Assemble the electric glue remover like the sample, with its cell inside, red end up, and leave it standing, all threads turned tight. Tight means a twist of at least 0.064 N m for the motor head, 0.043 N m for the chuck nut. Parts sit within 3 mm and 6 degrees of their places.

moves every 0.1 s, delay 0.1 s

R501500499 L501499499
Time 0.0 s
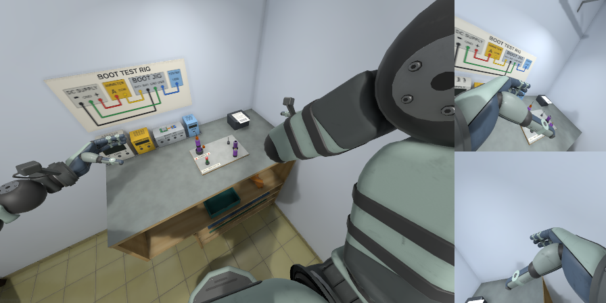C547 R557572360488531594598488516081t513490603i518589604m503590605r489590602e536510272 L423583326592519535534507406081t513510603i518411604m503411605r489410602e374570216 E485547

B501501497
B503503489
B506505478
B509507466
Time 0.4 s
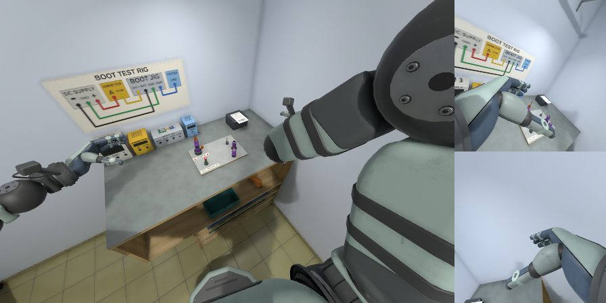C547 R557572360488531594598488516081t513490603i518589604m503590605r489590602e535510272 L423583326592519535534507406081t513510603i518411604m503411605r489410602e375570215 E485547

B512510455
B515512446
B518514438
B520515431
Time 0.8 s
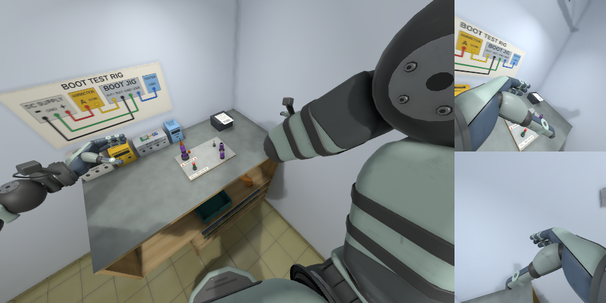C547 R557572360488531594598488516081t513490603i518589604m503590605r489590602e535511272 L423583326592519535534507406081t513510603i518411604m503411605r489410602e375570213 E485547

B521516425
B521516423
B522517420
B523518418
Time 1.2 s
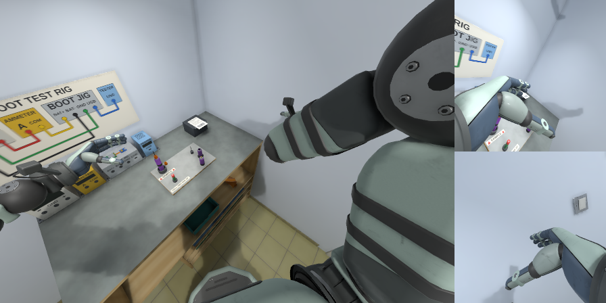C547 R557572360488531594598488516081t513490603i518589604m503590605r489590602e536510272 L423583326592519535534507406081t513510603i518411604m503411605r489410602e376570211 E485547

B523517421
B522516423
B520515428
L503499499 B518514435
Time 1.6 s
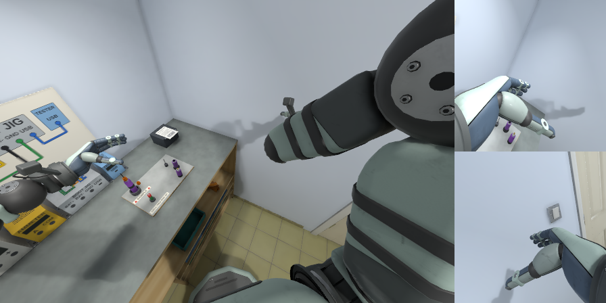C547 R557572360488531594598488516081t513490603i518589604m503590605r489590602e536510272 L424583326592519535534507406081t513510603i518411604m503411605r489410602e376570212 E485547

B516513442
B514511450
B511509460
B508507471
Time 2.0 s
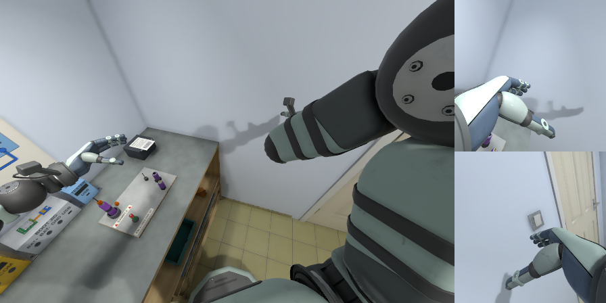C547 R557572359488531594598488516081t513490603i518589604m503590605r489590602e536510271 L424583326592519535534507406081t513510603i518411604m503411605r489410602e375570213 E485547

B505504482
hold
hold
hold
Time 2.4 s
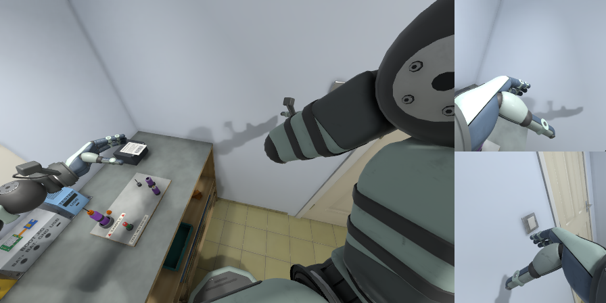C547 R557572359488531594598488516081t513490603i518589604m503590605r489590602e536510271 L424583326592519535534507406081t513510603i518411604m503411605r489410602e375570215 E485547

hold
hold
hold
hold
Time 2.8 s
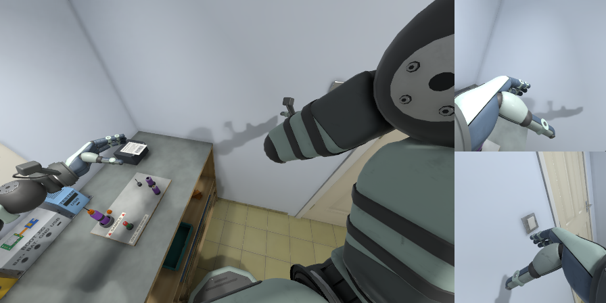C547 R557572360488531594598488516081t513490603i518589604m503590605r489590602e536510272 L423583326592519535534507406081t513510603i518411604m503411605r489410602e374570216 E485547

hold
hold
E509500
E533500
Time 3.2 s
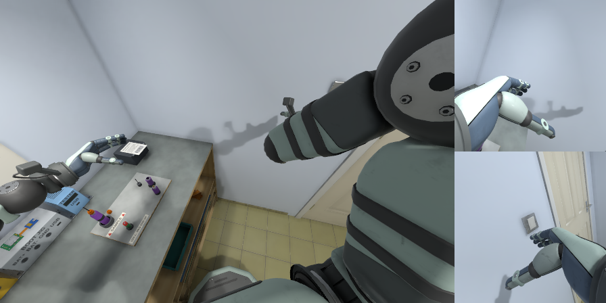C547 R557572359488531594598488516081t513490603i518589604m503590605r489590602e536510272 L424583326592519535534507406081t513510603i518411604m503411605r489410602e374570216 E485547

E566501
E600501
E625502
E637502
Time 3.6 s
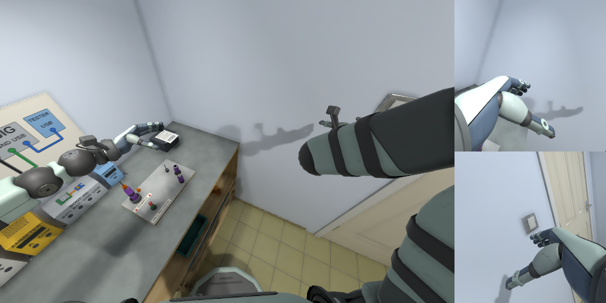C547 R591572338515531594599488488081t513490603i518589604m503590605r489590602e546510260 L453583343598519508507507400081t513510603i518411604m503411605r489410602e375570252 E501547

E634502
E615501
E584501
E549500
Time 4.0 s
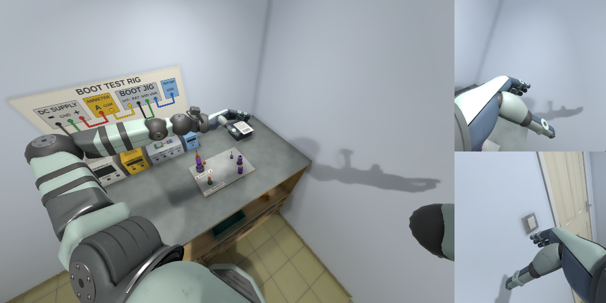C548 R634572275561531573578488439081t513490603i518589604m503590605r489590602e555510232 L519583351588519456454507411081t513510603i518411604m503411605r489410602e405570313 E532547

hold
hold
hold
hold
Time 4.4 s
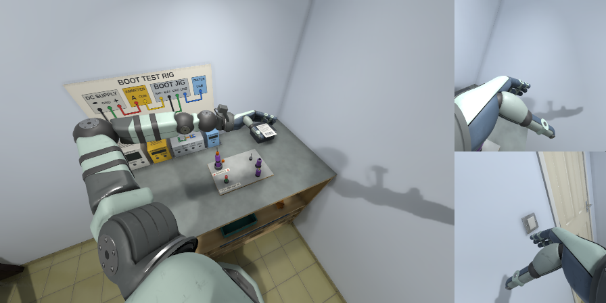C548 R638572259570531565570488430081t513490603i518589604m503590605r489590602e554510225 L533583348582519446444507418081t513510603i518411604m503411605r489410602e415570324 E539547

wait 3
Lr500504501
Li501500500m501500500r500523499
Li502500500r501551481
Lm502500500r502551460
Lr503531456
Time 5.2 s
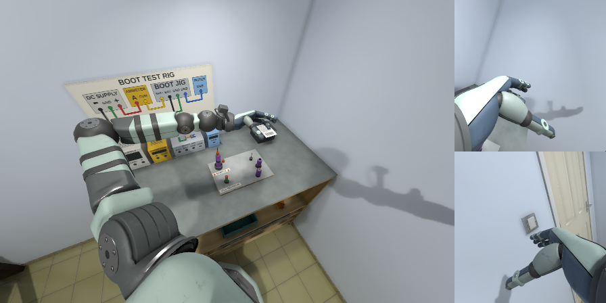C548 R638572259570531565570488430081t513490603i518589604m503590605r489590602e554510225 L533583348582519446444507418081t513510603i519411604m504411605r488448595e415570324 E539547

hold
hold
Lr500500496
hold
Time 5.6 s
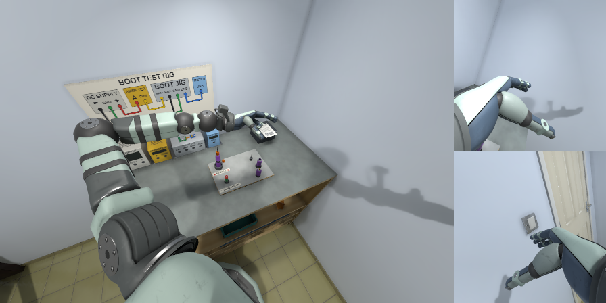C548 R638572259570531565570488430081t513490603i518589604m503590605r489590602e554510225 L533583348582519446444507418081t513511603i520411604m505411605r491466557e415570324 E539547

Rr500496501
Ri501500500m501500500r500476499
Ri502500500r501449481
Rm502500500r502450459
Rr503470459
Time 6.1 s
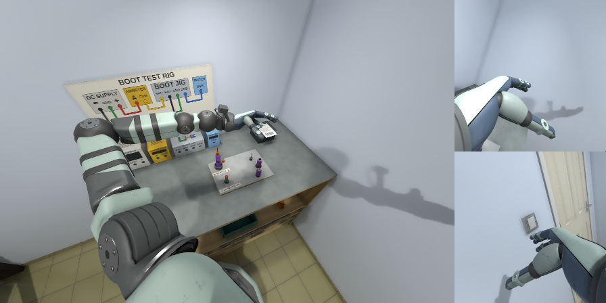C548 R638572259570531565570488430081t513490603i519589604m504590605r488564601e554510225 L533583348582519446444507418081t513511603i520411604m505411605r491466556e415570324 E539547

Rr502492471
hold
Rr500500495
R499501500t500503501i500495501m500497500 L500500499t500497501i500505501m500503500
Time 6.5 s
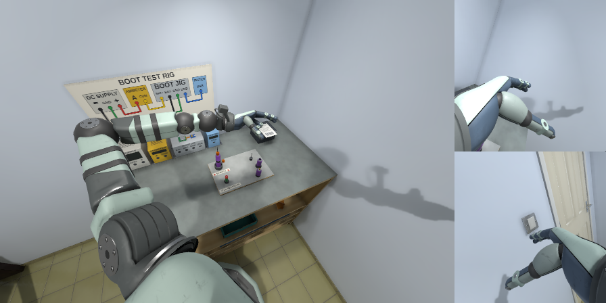C548 R638572259570531565570488430081t513489603i520589604m505590605r492534558e554510225 L533583348582519446444507418081t513511603i520411604m505411605r491466556e415570324 E539547

R497504504500498500500t500506501i500491501m500494500 L501503500502499502500t500494501i500509501m500506500
R494508510499495500500t500509501i500489501m500491500r500500499 L501507502504498504500t500491501i500511501m500509500
R490514518499492501500t500510501i500489500m500489500 L502512504506498507500t500490500i500511500m500511500
R485520527499489501500t500511500i500489500m500489500 L504517506508497510500t500489500i500511500m500511500
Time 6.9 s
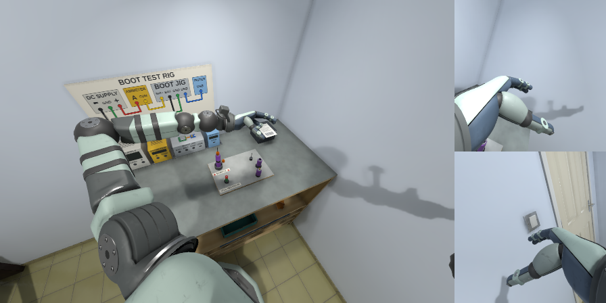C548 R637573262568532567573488432074t513495604i520580606m505584605r492534556e554511227 L533585349582523448445508417074t513505604i520420606m505416605r491466556e416569324 E539547

R482525533498486501500t500511500i500489500m500489500e508511521 L505521507510496512500t500489500i500511500m500511500
R480527537498484502500t500510500i500496500m500489500e516513519 L505524508511495514500t500494500i500504500m500510500
R480527537498484502500t500504500i500496500m500495500e514514520 L505523508511495514500t500495500i500504500m500505500
R478528537498484501500t500504500i500497500m500495500e508517523 L505523508512495514500t500495500m500504500
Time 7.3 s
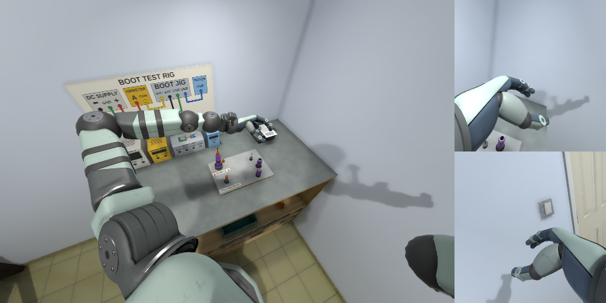C548 R629583276553535577584488448049t513508605i520568606m505571605r492534555e558515235 L535594353579543456448510415050t513493604i520432606m505429605r491466556e419565326 E539547

R476528536498484501500t500503500e510518522 L505526509512495514500t500498500i500501500m500501500
R474528534498484501500t500501500i500499500m500499500e517518518 L505528510511495514500t500489499i500506499m500506499r500500499
R473528532498484502500t500510499i500495499m500495499r500500499e515518517 L506527509511495514500t500499500i501500500m500501500r501500500
R472529530497484502500t500501500i501500500m500499500r500499500e507518518 L507527509511495514500i500499500r501500500
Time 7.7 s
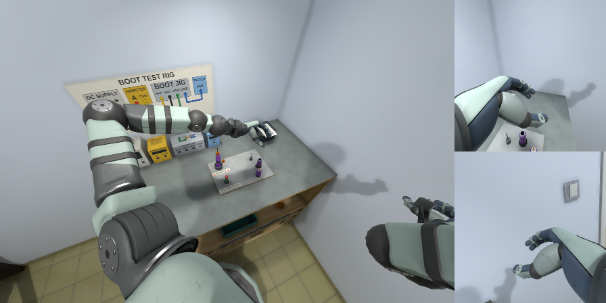C548 R618596292533538586594488469042t513511605i520566606m505566605r492534555e562523244 L537606358570565471451514414042t513488604i520434605m505433605r491466555e426559328 E539547

R470529529497483501500t500501500i500501500r500499500e509519516 L507526509512495513500t500503500r500500501
R468529528498483501500r500500501e518520512 L506528509512495513500i500499500
R467529527498484502500i500501500m500501500e516519511 L506529509512495514500r499500500
R467529527498484502500t500499500 L507528509511495514500
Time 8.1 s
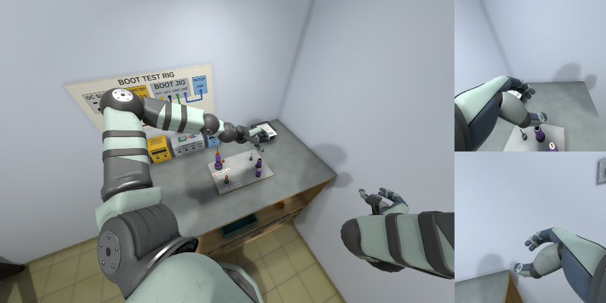C548 R604608305511542590599489493039t513514605i520565605m505565605r492533555e567530251 L539619363557581488454520413042t513488604i520433605m505434605r492466556e438554332 E539547

R467529527498483501500 L506527509511495514500
R466529527498483501500e505515509 L506525508512495514500
R465529525497483502500e503514508 L506524508512495514500
R463529523497483502500e501515510 L506524507511495513500
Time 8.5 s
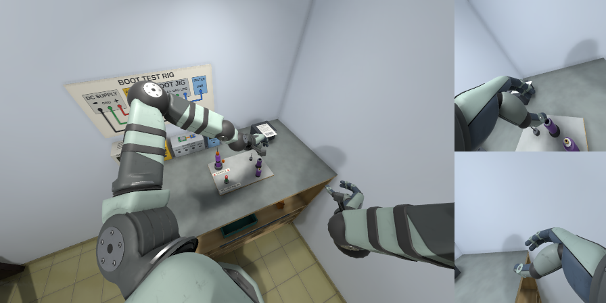C548 R590621318489545589598491517040t513513605i520566605m505565605r492534556e569538256 L541631368540592506455525414042t513488604i520433605m505434605r491466556e454551334 E539547

R462528521498484501500e498518513 L506522507510495512500
R460528519498484501500e496522515 L505518505508496510500
R459528517497484501500e496524514 L503512503506498506500
R458527516497484502500e497526514 L501506501504499503500
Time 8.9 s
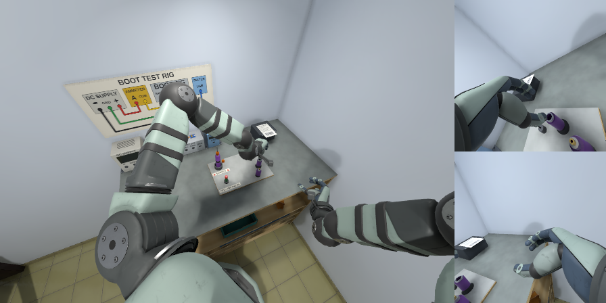C548 R573634327468547582592494540040t513513605i520566605m505565605r492534556e569545261 L542641372522595521456529415042t513488604i520433605m505434605r491466556e471552335 E539547

R457527515497484502500e499529513
R458526514498484501500e503532511 L500499499
R463524513498486501500e506532508
R471519511499488501500e507528505
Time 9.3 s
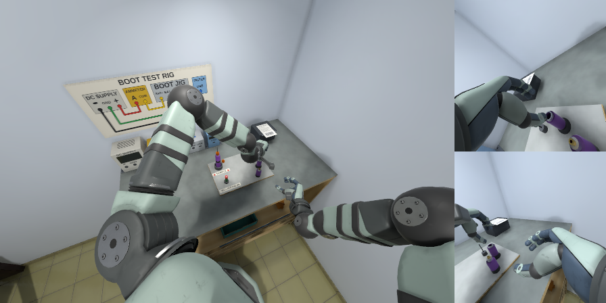C548 R554646334449550570580498560040t513513605i520566605m505565605r492534556e569557266 L543643373519595525456531416042t513488604i520433605m505434605r491466556e474554335 E539547

R480513507499492501500e505521503
R488507503499495501500e504513501
R495502500e500506501
Re501502500
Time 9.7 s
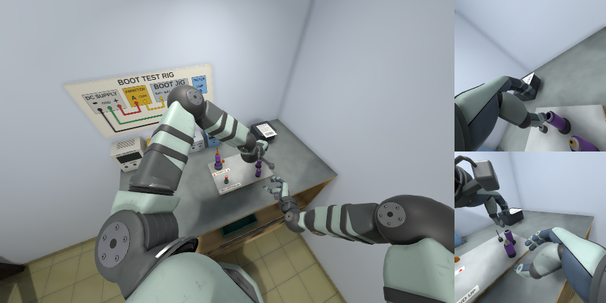C548 R544652337440550562572500569040t513513605i520566605m505565605r492534556e571565267 L543643373519595525456531416042t513488604i520433605m505434605r491466556e474554335 E539547

hold
hold
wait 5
R500499498 L500499498
L500498497
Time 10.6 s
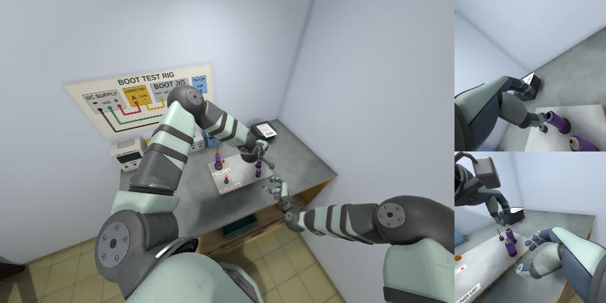C548 R544652337440550562572501570040t513513605i520566605m505565605r492534556e571566267 L543643373519595525456531416042t513488604i520433605m505434605r491466556e474553335 E539547

R501499498
hold
R500499498
hold
L499501499500501501500
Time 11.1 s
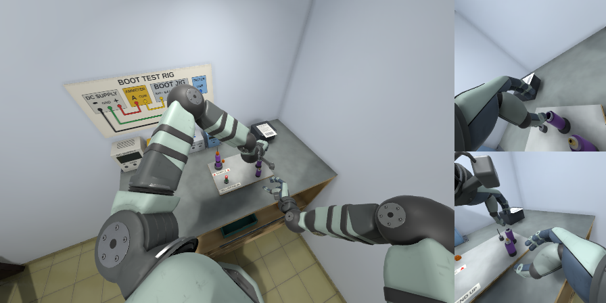C548 R544652337440550562572501570040t513513605i520566605m505565605r492534556e571565267 L543643372519595525456531416042t513488604i520433605m505434605r491466556e474553335 E539547

L498503498501503501500
L497506497501506502500
L496509497502510503500
L495511497502513504500
